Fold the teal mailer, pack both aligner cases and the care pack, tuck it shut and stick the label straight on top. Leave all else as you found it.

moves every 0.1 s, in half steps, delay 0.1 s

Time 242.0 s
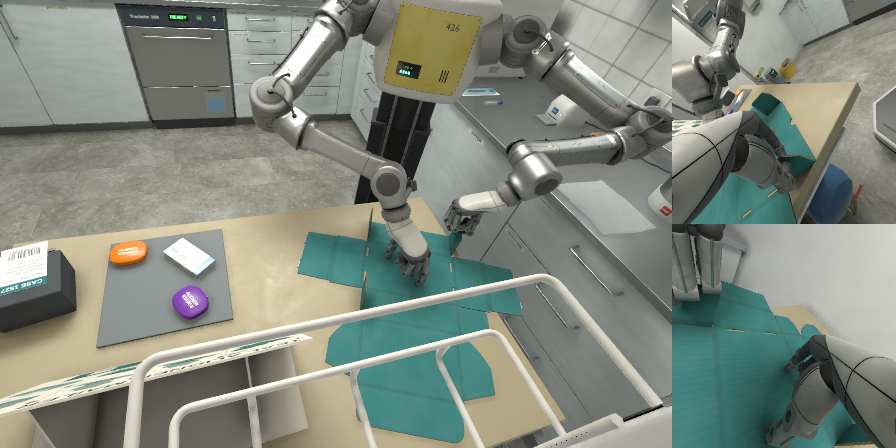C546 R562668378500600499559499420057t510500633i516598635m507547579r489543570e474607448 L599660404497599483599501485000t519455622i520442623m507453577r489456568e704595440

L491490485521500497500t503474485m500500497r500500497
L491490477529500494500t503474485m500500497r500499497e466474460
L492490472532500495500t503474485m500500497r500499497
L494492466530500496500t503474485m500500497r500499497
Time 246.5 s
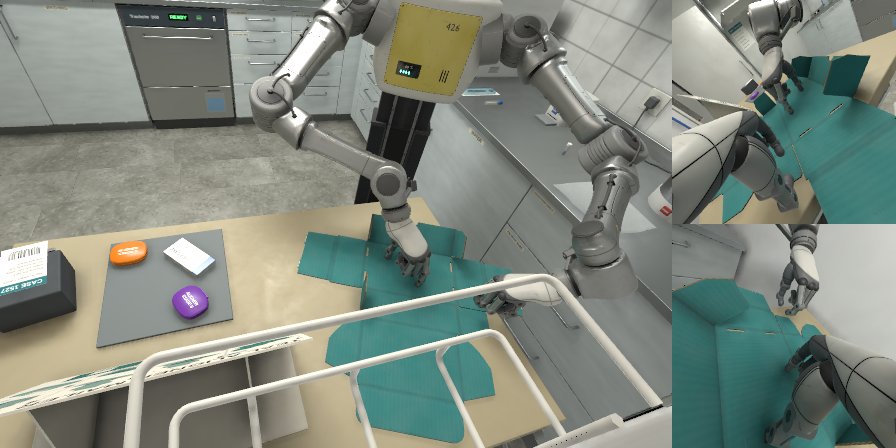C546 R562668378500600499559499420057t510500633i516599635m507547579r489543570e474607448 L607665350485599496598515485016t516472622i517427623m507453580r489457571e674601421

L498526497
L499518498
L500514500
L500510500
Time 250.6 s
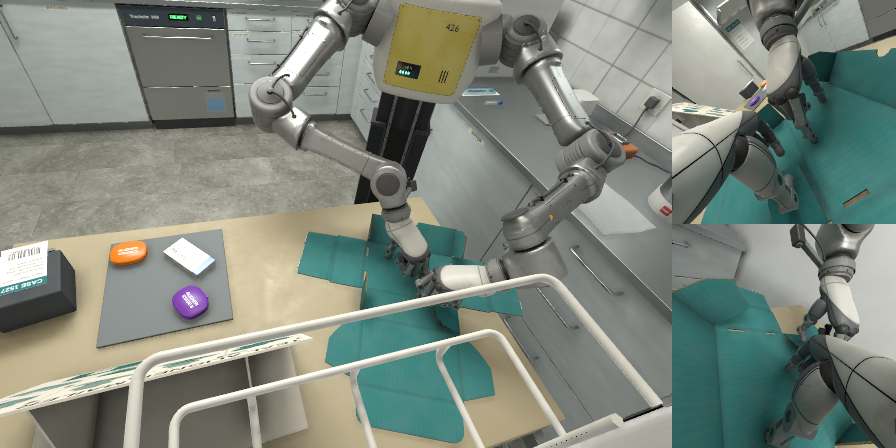C546 R562668378500600499559499420057t510500633i516599635m507547579r489543570e474607448 L576663353485599495598514485017t516473623i517427623m507453580r489457571e660600416

L553488480505500492500t500497499i500501500
L538502470507498484500t501491497i501508497m500500498r500500498
L527510467507500480500t500498500i500502500m499500500r500499500
L525510468507500480500t500496499i500503499
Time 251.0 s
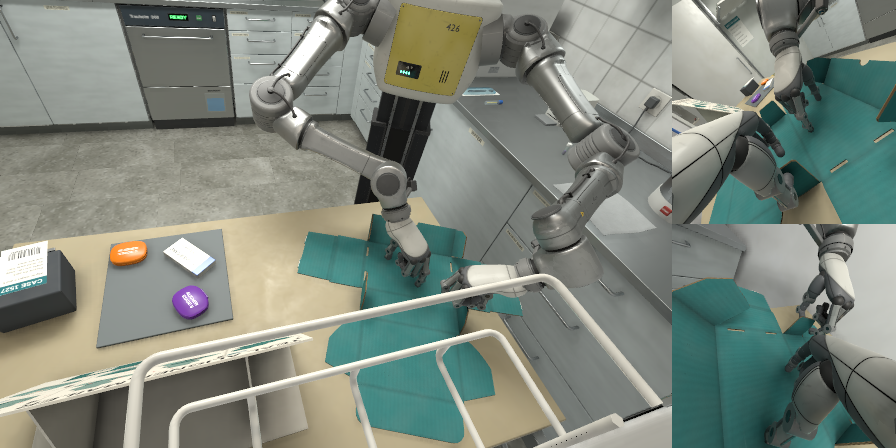C546 R562668378500600499559499420057t510500633i516599635m507547579r489543570e474607448 L587659350490599497598510485013t516470622i518429623m507453580r489457571e663597415

L516506481505500485500t500502501i500498502m500500501r500500501
Li500499501
hold
Lt500499500i500502500
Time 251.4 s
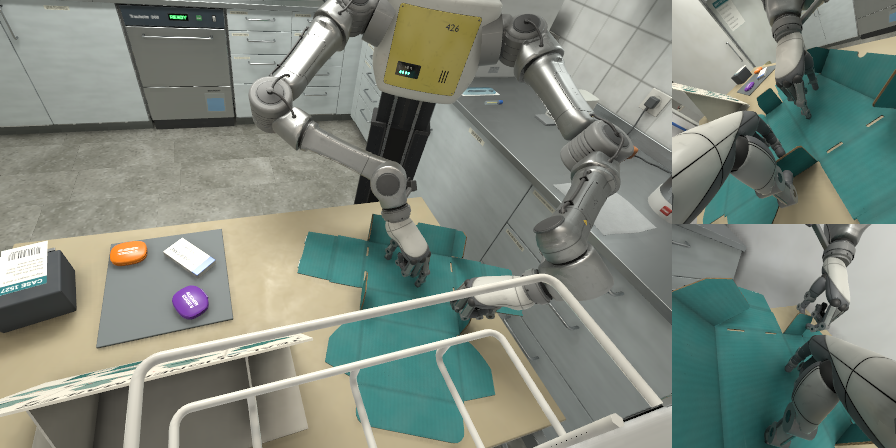C546 R562668378500600499559499420057t510500633i516599635m507547579r489543570e474607448 L591660346500600501599501485011t517468622i518430624m507453580r489456571e656595413

Lt501496500i501505500
hold
Lt500496500i500505500
Lt501496500i500505500
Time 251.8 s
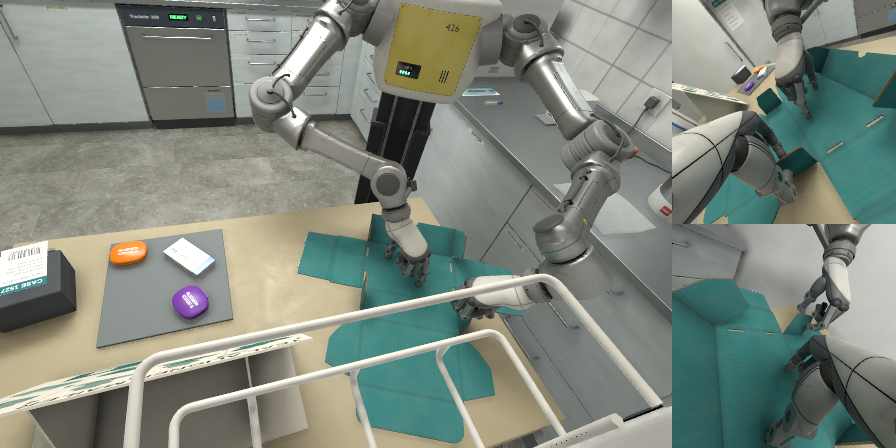C546 R562668378500600499559499420057t510500633i516599635m507547579r489543570e474607448 L591660346500600500599500485006t517466622i519433624m507453580r489457571e656594413

Lt501496500i500505500
Lt501496500i501505500
Lt501496501i501505500
Lt501496501i501505500
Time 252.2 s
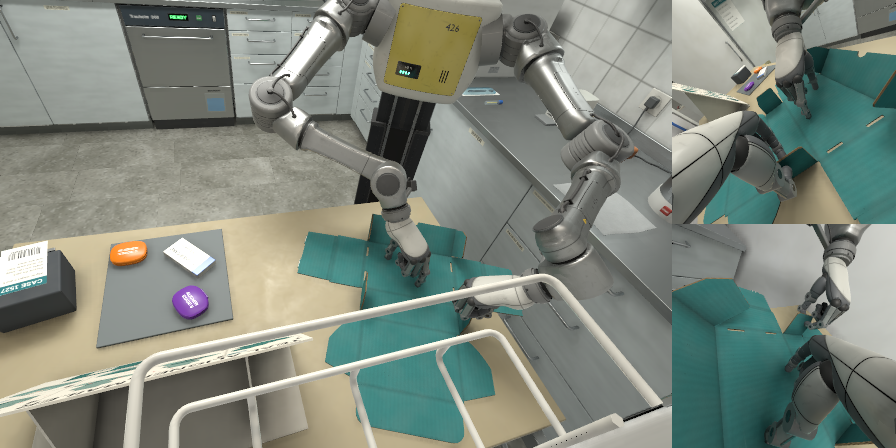C546 R562668378500600499559499420057t510500633i516599635m507547579r489543570e474607448 L591660346500600500599500485000t518461622i519439624m507453580r489457571e656594413

Lt501495500i500505499
Lt500498499i500502499
Lt501489495i502510494m500500499r500500498
Lt502480490i504519487m500500497r500500497
Lt503473485i505525481m500500496r500500497
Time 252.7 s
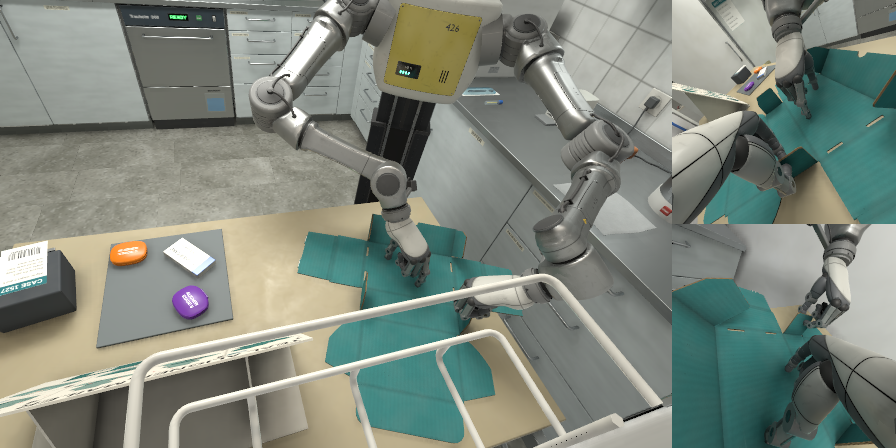C546 R562668378500600499559499420057t510500633i516599635m507547579r489543570e474607448 L591660346500600500599500485000t518458622i520443624m507453580r489457571e656594413

Lt503475486i505524482r500500497
Lt503474486i505525482m500500497r500500497
Lt503474486m500500497r500500497
Lt503474486m500500497r500499497
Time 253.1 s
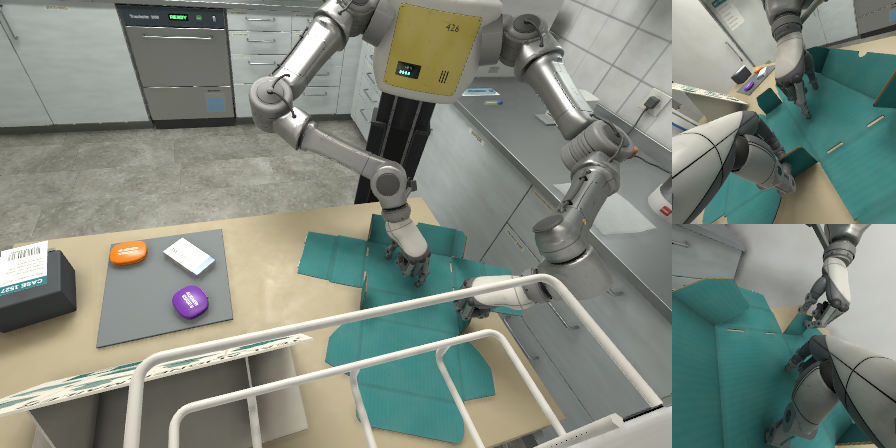C546 R562668378500600499559499420057t510500633i516599635m507547579r489543570e474607448 L591660346500600500599500485000t518457622i520443623m507453576r489456567e656595413

L502498499t503474486m500500497r500499497
Lt503474486m500500497r500499497
Lt503474486m500500497r500499497
Lt503474486m500500497
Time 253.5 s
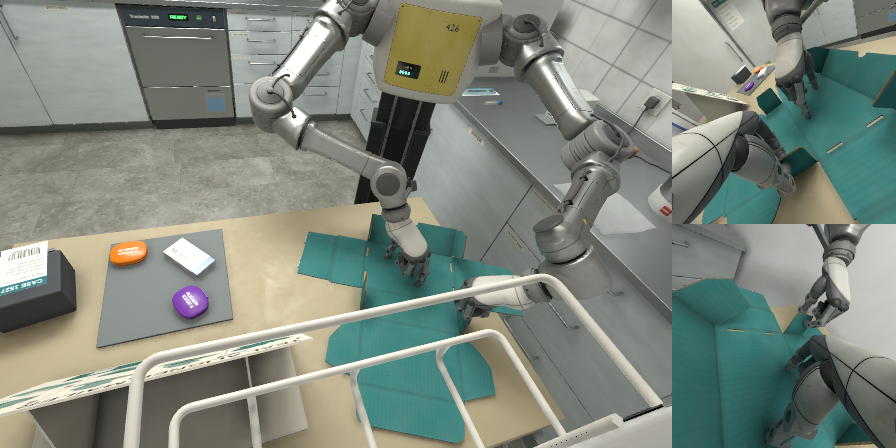C546 R562668378500600499559499420057t510500633i516599635m507547579r489543570e474607448 L591660346500600500599500485000t518457622i520443624m507453572r489455563e656595413

Lt503474486m500499498r500499498
L501498502493500500500t503474486m500499498r500499499e515492502
L503492510482500501500t503474486m500499499r500499499
L506488517474500504500t503474486m500499499
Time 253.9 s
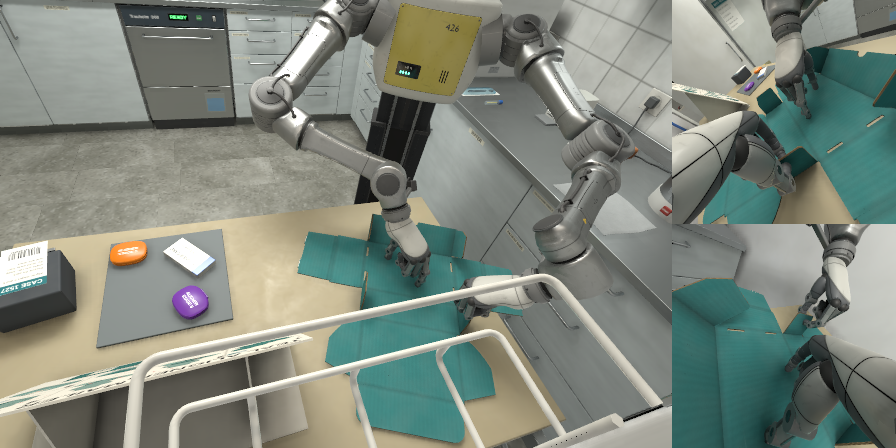C546 R562668378500600499559499420057t510500633i516599635m507547579r489543570e474607448 L591660346500600499599500485000t519457622i520443624m507452569r489454560e658594413

L506488525468500505500t503474486
L506492529468500505500t503475486
L503494533473500505500t503475486
L501498537480498505500t503475486
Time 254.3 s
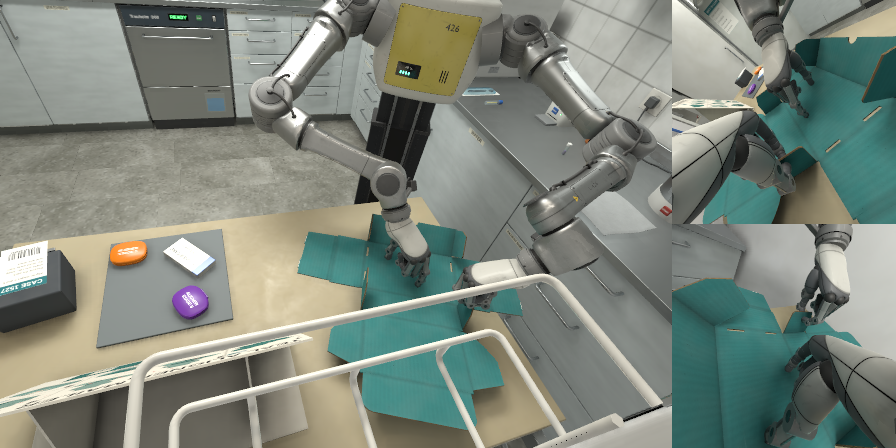C546 R562668378500600499559499420057t510500633i516599635m507547579r489543570e474607448 L592658349497597477599500486000t519456622i520443624m507451568r489454560e674594419

L500502542487494505500t503475486
L500508547493490504500t503475486
L498512548499486505500t503475486
L496518544501484506500t503475486
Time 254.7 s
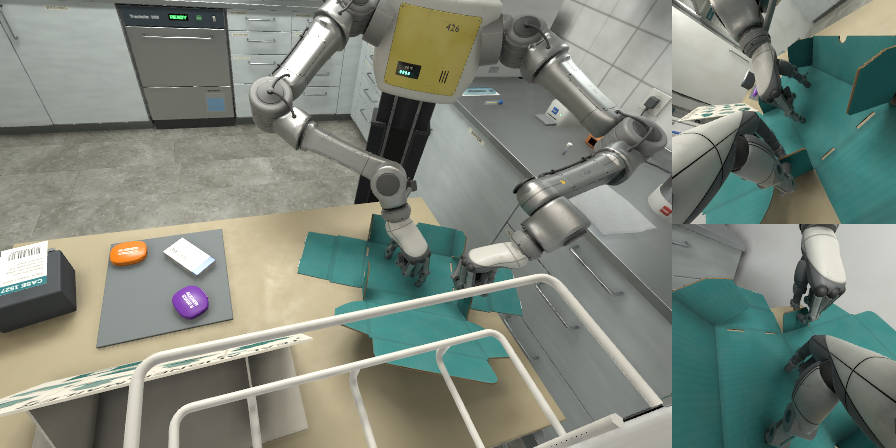C546 R562668378500600499559499420057t510500633i516599635m507547579r489543570e474607448 L592657356495594465599501490000t519456622i520443624m507451568r489454560e684595424

L495524543504480507500t503475486
L493528539505480509500t503475487
L494530536505482509500t503475487
L494530529503486505500t502475487
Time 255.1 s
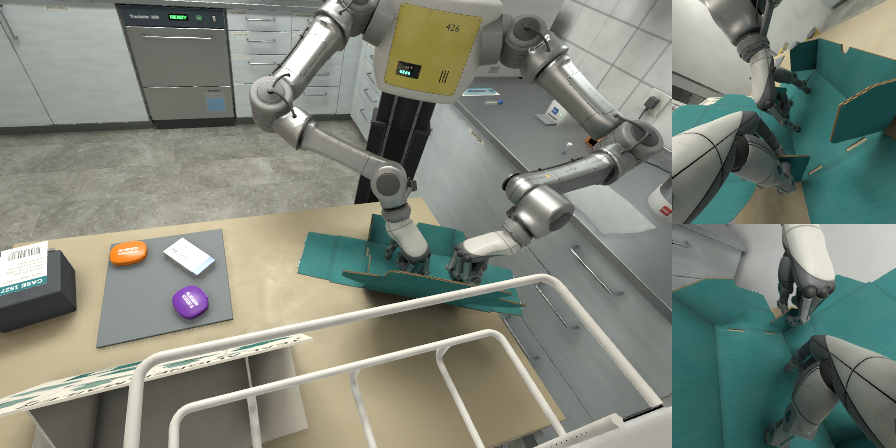C546 R562668378500600499560499420057t510500633i516599635m507547579r489543570e474607448 L591659364495594465600507504000t519456621i520443624m507451568r489454560e689600429

L496530524t502475487
L497528518t502475487
L497526511t502475487
L497526507t502475487
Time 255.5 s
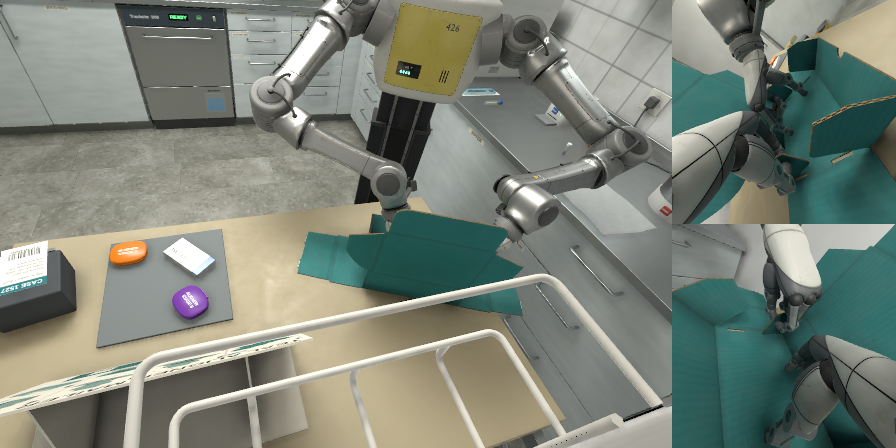C546 R562668378500600499560499420057t510500633i516599635m507547579r489543570e474607448 L591663368495594465599509510000t519457621i520443624m507451568r489454560e691606433

L496528505t502475487
L496530505503500501500t502475487
Lt503474487
L498528504t503474487
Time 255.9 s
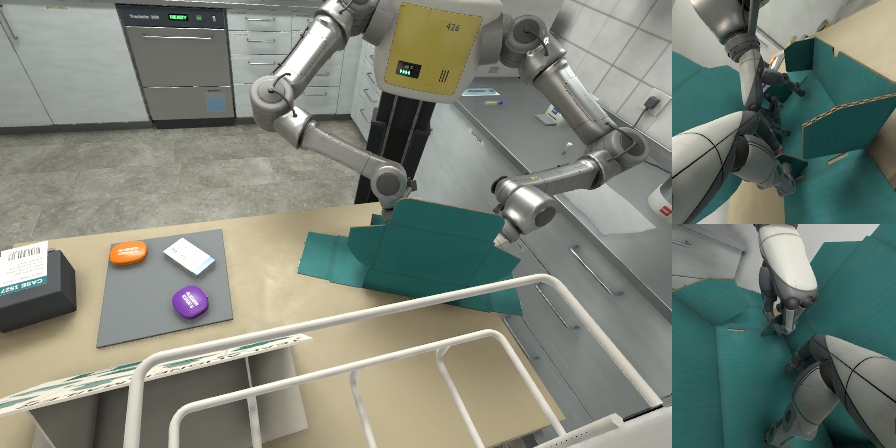C546 R562668379500600499560499420057t510500633i516599635m507547579r489543570e474607448 L591664369495593464599509510000t518457621i520444623m507451566r489454560e691608434

Lt503474487
Lt503474487
R498524504 Lt503474487
R498500504 L498530504t503474487
R502462503502496499500 L499532503t503473487
R507416503497488499500 L500534504t503473488
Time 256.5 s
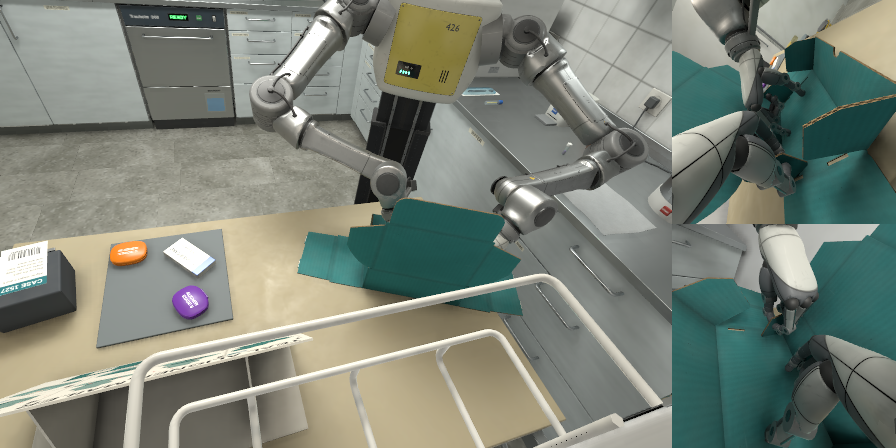C546 R562668379500600500559500420056t511502634i516601635m507547579r489543570e474607448 L590664369495593465599510511000t518458621i520444623m507451566r489454560e690608434

R500390504495482499500t500512501i500489501m500500499e475418485 Lt503473488
R486394504493478497500t501502500i500498500m500500501r500500502 Lt503473488
R484432500t501503500i500497500 L500534504t503473488
Rt501502496i500498496 Lt503473488
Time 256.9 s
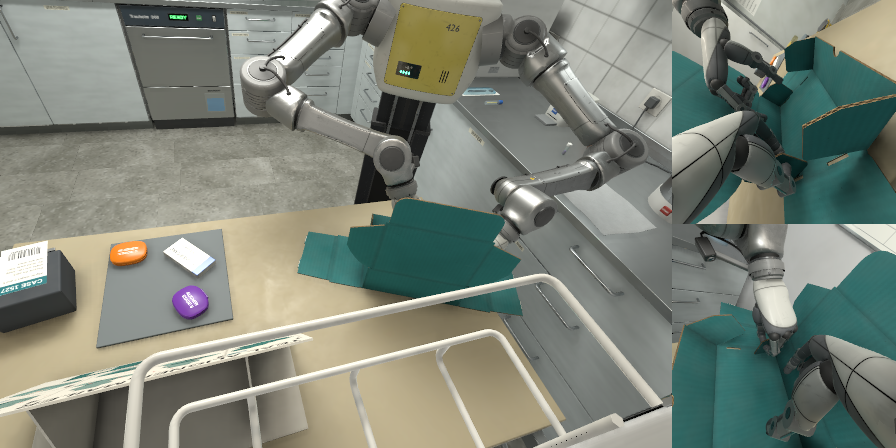C546 R562649380501600496568496427046t512509634i516593636m507547579r489543570e468594446 L590664369495593464599510511000t518458621i520444623m507450566r489454560e691608434

Rt502507493i500492493 Lt503473488
Rt503510490i500490490 Lt503473487
R500500500t502510491i500491491 L500500500500500500500t503473487
Rt502510495i500491495 Lt503473487
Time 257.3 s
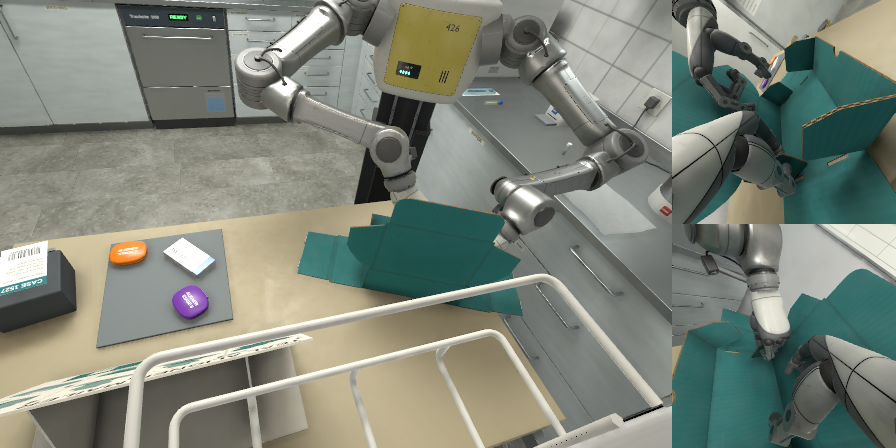C546 R561646379502600496570496428036t513514627i517587629m507547580r489543572e467591446 L590664369495593465599510511000t518458621i520444623m507450566r489454560e691608434

Rt502508498i501490498 Lt503473486
Ri500497500 Lt503473486
Rt501503500i501496500 Lt503473486
Rt500503500 Lt503473486
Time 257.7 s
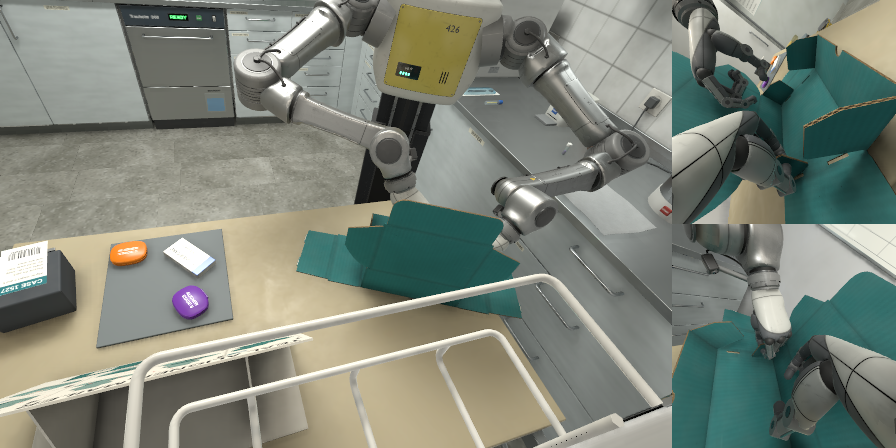C546 R561646379502600496570496428021t515525622i517576624m507547580r489543572e467591446 L590664368495593464599510511000t518457622i520444623m507451567r489454560e691608434

Rt499501501i502490497m500500499r500500499 Lt503473486
Rt500500499i500499500m500500501r500501500 Lt503473486
R498496504t500501499r500501500 L499510505t503473486
R497486507498496501500m500500501r500500501 L499526510504500500500t503473486
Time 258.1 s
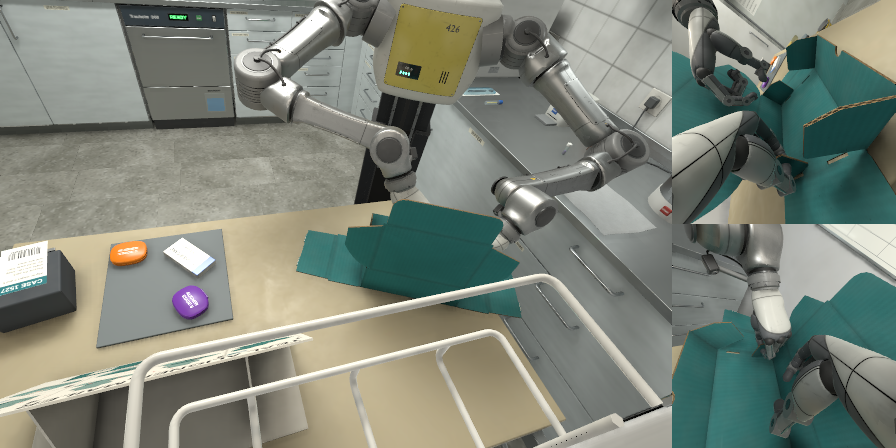C546 R561646379502600496570496428016t516526623i518570622m507547579r489543571e467591447 L590664368495593464599510511000t518457622i520444623m507451567r489454560e691608434

R484478508497492499500t500501500 L498540513t503473486
R446482507496484498500r500499500 L498540513t503473486
R407492505495478496500 L500538512506502499500t503473486
R388500504493476497500 Lt503473486
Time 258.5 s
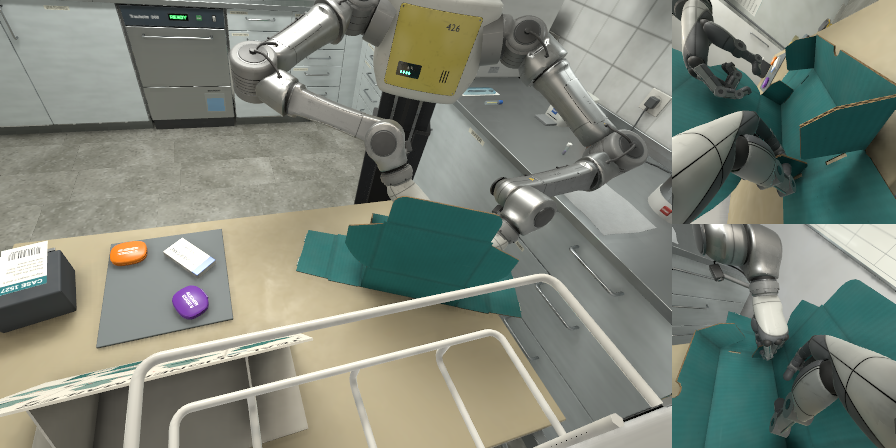C546 R556642381502600494574494433017t516527622i518574624m507547581r489543572e463587449 L590664369494593464599510511000t518458622i520444623m507450566r489454560e690609434

R385504506493476497500 Lt503473487
R389510509496476498500 Lt503473487
R390518508496476498500 Lt503473487
R394532510495476499500 Lt503473487
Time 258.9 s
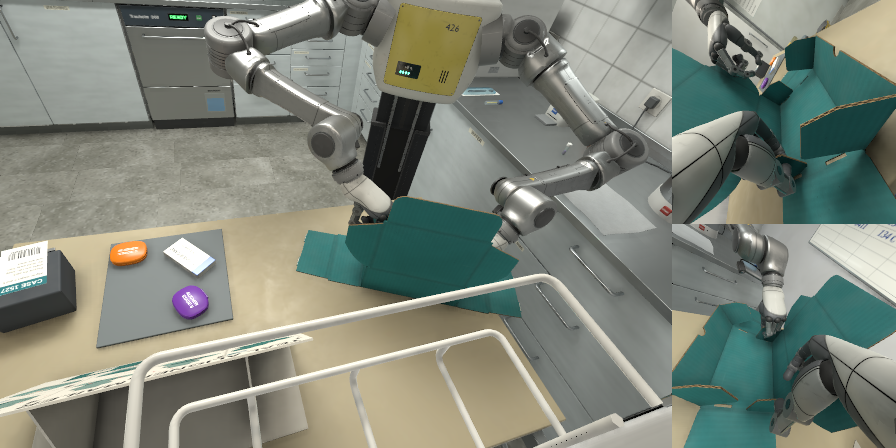C546 R533643382506599490584490447017t516527622i518574624m507547581r489543571e448580461 L590664369494593465599510510000t518458622i520444623m507450565r489454560e691608434

R399544514495476499500 Lt503473487
R405556517496476498500 Lt503473487
R414562517496476498500 Lt503473487
R427564514496480498500 Lt503473487
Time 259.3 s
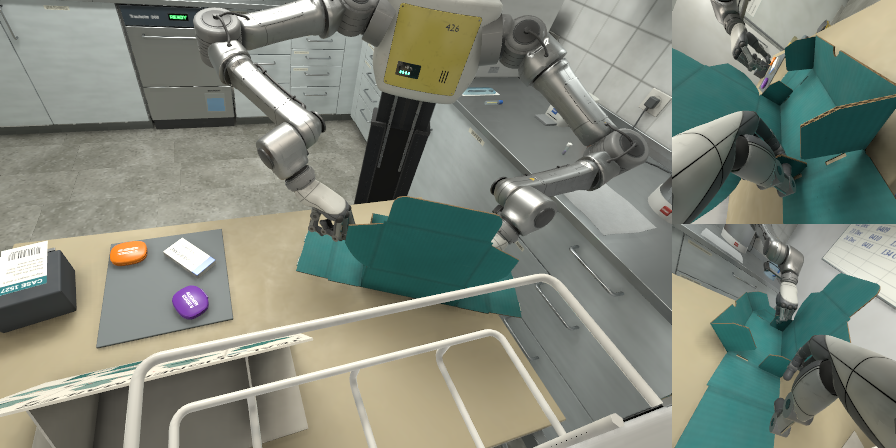C546 R512652384510599487592486463017t516527622i518574624m507547581r489543571e441582470 L590664369494593465599510510000t518458622i520445623m507450565r489454560e691608434

R445560510497484499500e502542511 Lt503473487
R468554505e507532500 Lt503473486
R487544501e508524498 Lt503473486
R496536500e509520495 Lt503473487
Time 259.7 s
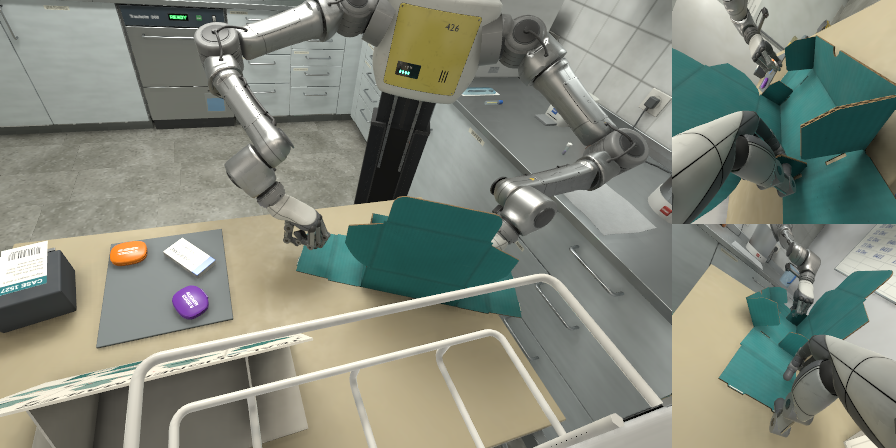C546 R501664387513598486595484474017t516527622i518574624m507547581r489543571e440590474 L590664369494593465599510510000t518458622i520445623m507450565r489454560e691608434

R500528500498500501500e507516496 Lt503473487i505523483
R500520500 Lt503473487
R501514502 Lt503473487
Lt503473487
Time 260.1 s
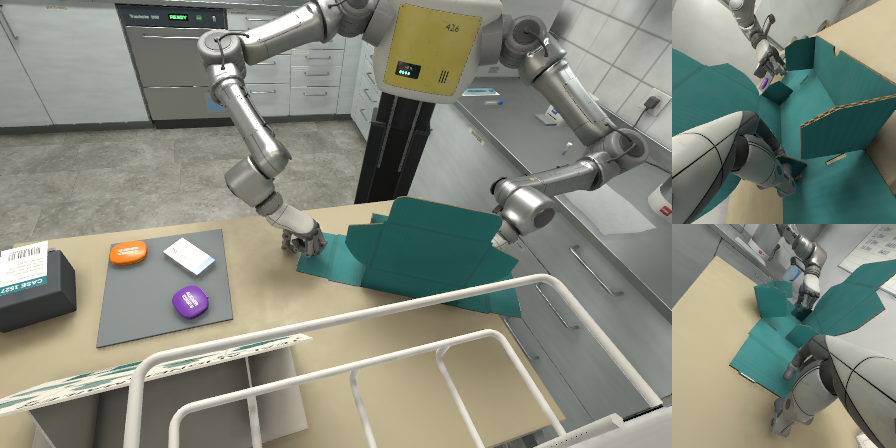C546 R500671387512598485595484474017t516527622i518574624m507547581r489543571e441594474 L590664369494593465599510510000t518458622i520445623m507450565r489454560e691608434

Lt503473487
Lt503473487
Rt500500501 Lt503473487
R503504501 Lt503473487
R508504505 Lt503473487
R514504508 Lt503473487
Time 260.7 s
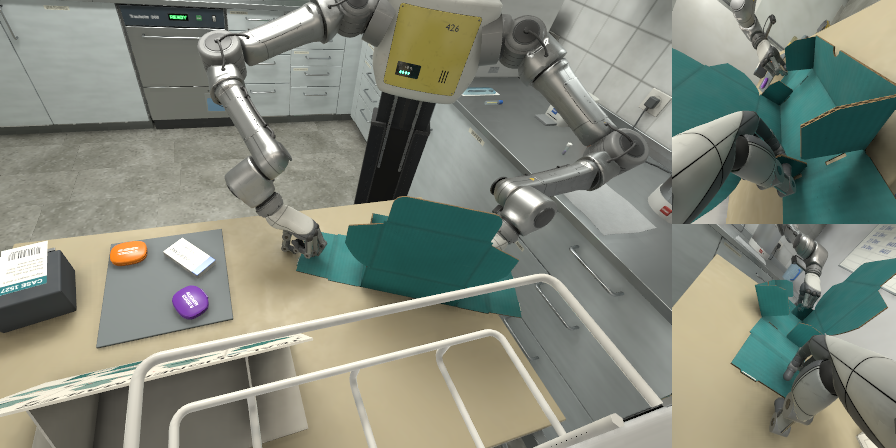C546 R500671387512598485595484474017t516528622i518574624m507547581r489543571e441594474 L590664369495593465599510510000t518458622i520445623m507450565r489454560e690608434

R519504505t500500501 Lt503473487
R519504500 Lt503473487
R520504498 Lt503473487
R518504499 Lt503473487
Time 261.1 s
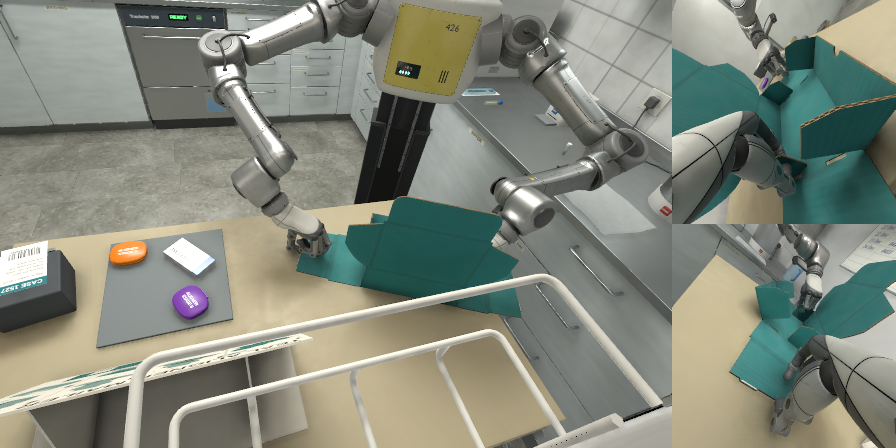C546 R503671387512598485595485474017t516527622i518574624m507547581r489543571e442594474 L590664369495593465599510510000t518458622i520445623m507450565r489454560e690608434

R513504499 Lt503473487
R509502499t501504501 Lt503473487
R506498499t501506501 Lt503473487
R506488499t501507501 Lt503473487
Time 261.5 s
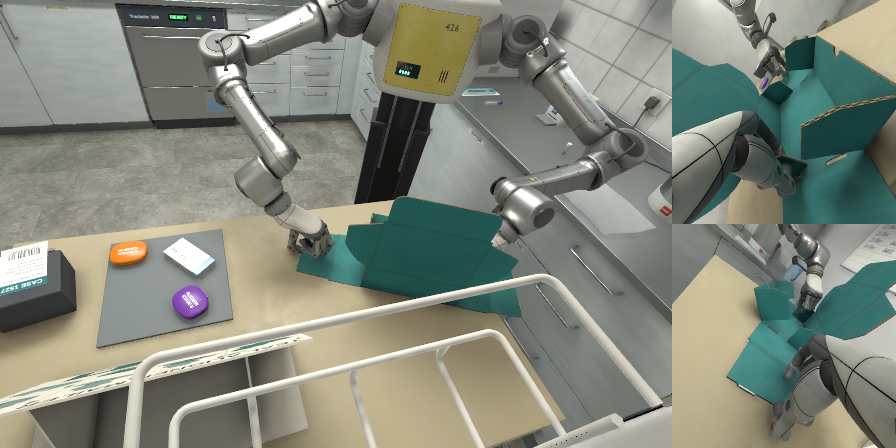C546 R504671387512598485595485474021t515523623i518574624m507547581r489543571e442594473 L590664369495593465599510510000t518458622i520445623m507450565r489454560e690608434

R508476498t502508500 Lt503473487
R512464497t502509499 Lt503473487
R521458497t502510498 Lt503473487
R532456495t502511497e503476486 Lt503473487
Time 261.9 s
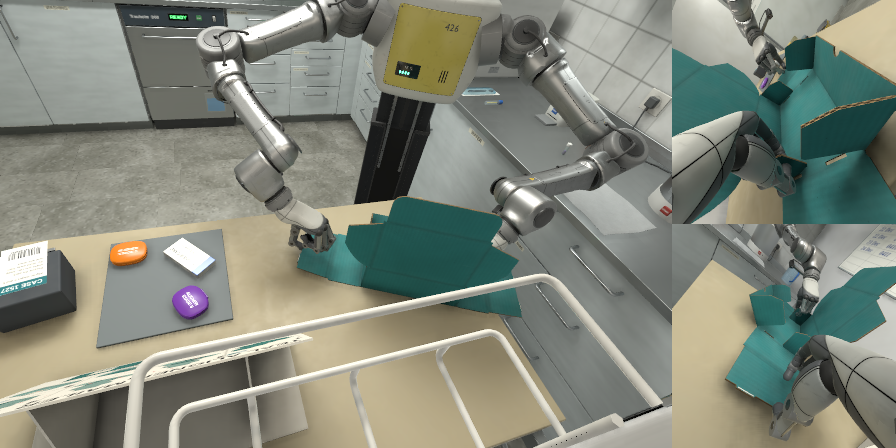C546 R505666387512598485595485474022t515522625i518574624m507547581r489543571e441592473 L590664369495593465599509510000t518458622i520445623m507450565r489454560e691608434

R543460493t503513497e508476479 Lt503473487
R552466490t503515496 Lt503473487
R561474489t504518496 Lt503473486
R568484489t504521495 L502536511t503473486
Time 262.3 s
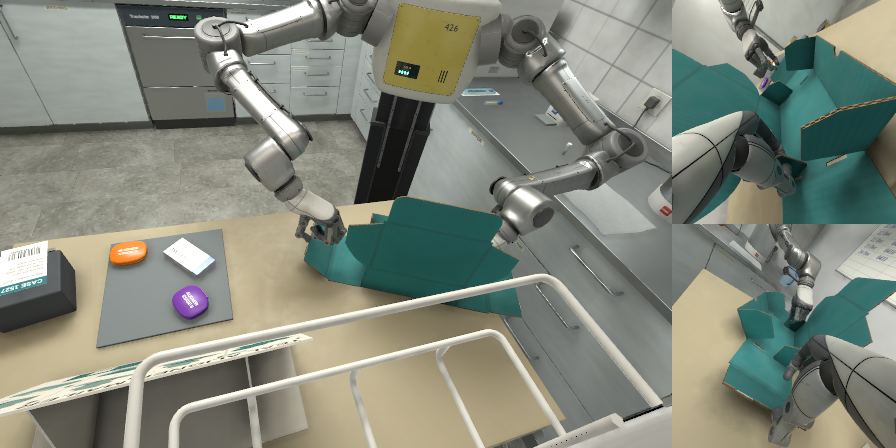C546 R511657386511598485595485474024t515520623i518574624m507547581r489543571e441586471 L590664369495593465599509510000t518458622i520445623m507450565r489454560e690608434

R571500490t504519497 Lt503473486
R561506489 Lt503473486
R543504493t501505500 Lt503473486
R530508496t500501500 Lt503473486
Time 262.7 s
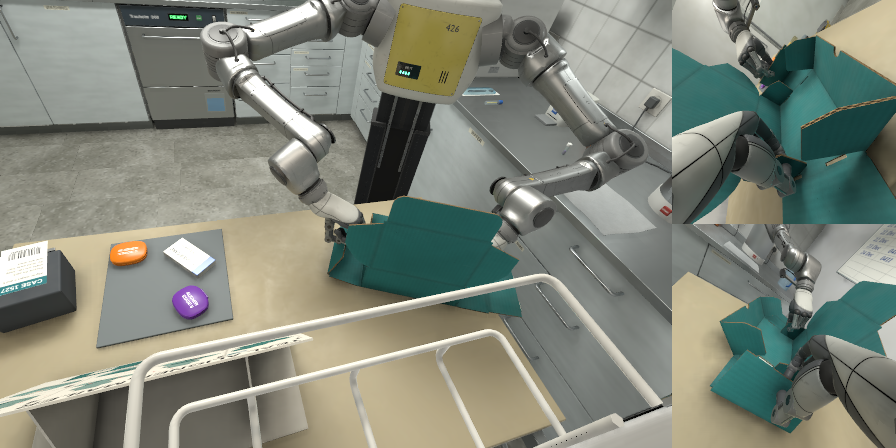C546 R524656384512598486595485474007t518538620i518574624m507547580r489543571e446586465 L590664369495593465599509510000t518458622i520445623m507450565r489454560e690608434

R528508497t500498501e516502481 Lt503473486
R529504494t500497501 Lt503473486
R519502496t499496501 Lt503473486
Rt499496501 Lt503473486
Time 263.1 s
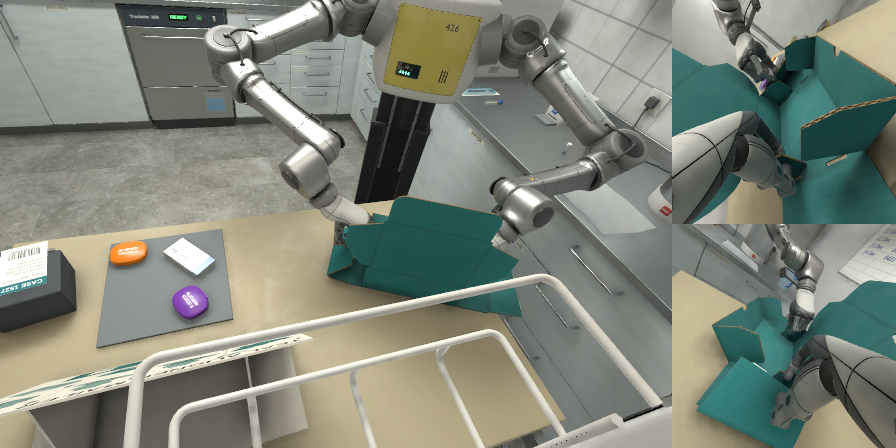C546 R529658383512598485595484474010t517534621i518574624m507547580r489543571e449586462 L590664369495593465599509510000t518458622i520445623m507450565r489454560e690608434

Rt499496501 Lt503473486
Rt500497501 Lt503473486
Rt500497501 Lt503473486
Lt503473486
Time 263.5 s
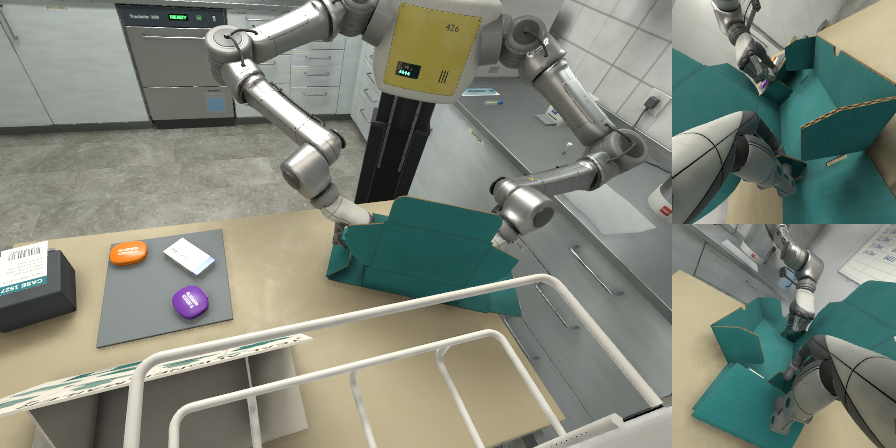C546 R529658383512598485595484474015t516529622i518574624m507547580r489543571e449587461 L590664369495593465599509510000t518458622i520445623m507450565r489454560e690608434

R503500501t500499500 Lt503473486
Lt503473486
R503500501 Lt503473486
Lt503473486
Lt503473486
Lt503473486
R488500503 Lt503473486
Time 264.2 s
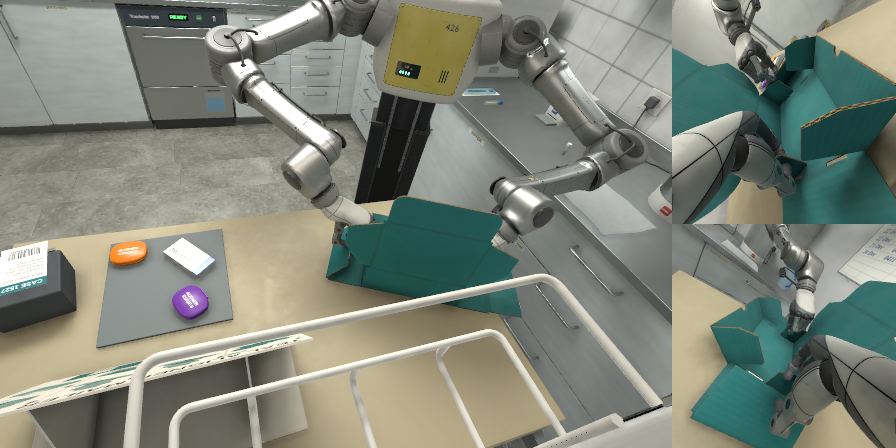C546 R530658383512598485595484474018t516526623i518574624m507547580r489543571e449587461 L590664369495593465599509510000t518458622i520445623m507450565r489454560e690608434

R466500506i500499500 Lt503473486
R446504511502502499500 Lt503473486
R437508515503504501500t501506499i501494498m500500498r500501499 Lt503473486
R451508511503504501500m500500497r500501498 Lt503473486
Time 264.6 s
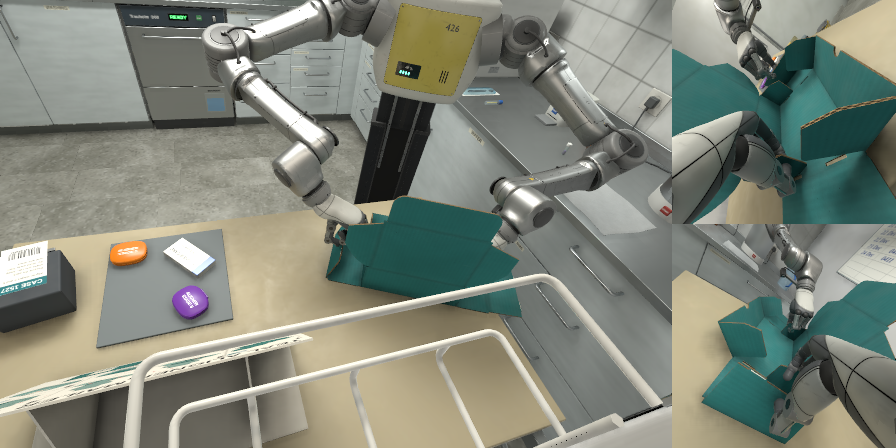C546 R524658384512598485595484474017t516527622i518573624m507547580r489543571e446587465 L590664369495593465599509510000t518458622i520445623m507450565r489454560e690608434

Rt501506498i501494498m500500497r500500497 Lt503473486
R498502501t500506499i500495499m500500497r500500497 Lt503473486
Rt500498501i499502502m500500503r500500502 Lt503473486
Ri499500502r500500503 Lt503473486
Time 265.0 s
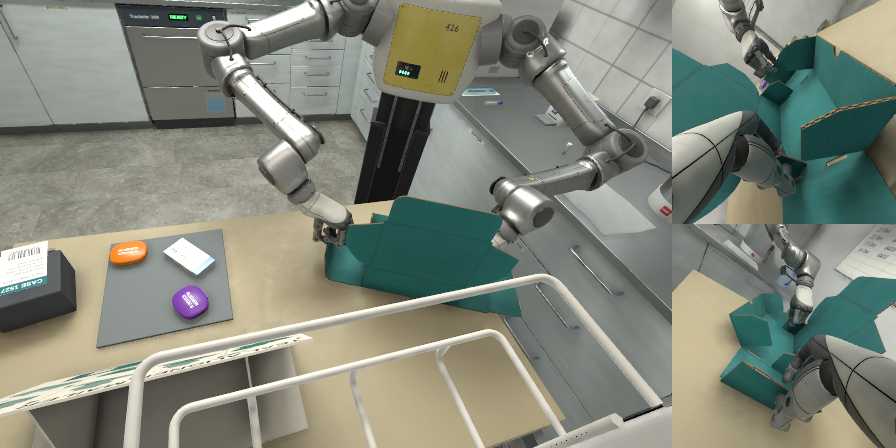C546 R517659386512598486595484472008t517533621i519567622m507547577r489544569e443587468 L590664369495593465599509510000t518458622i520445623m507450565r489454560e690608434

Ri500498502 Lt503473486
Ri501495500 Lt503473486
Ri501495500 Lt503473486
Ri501494500 Lt503473486
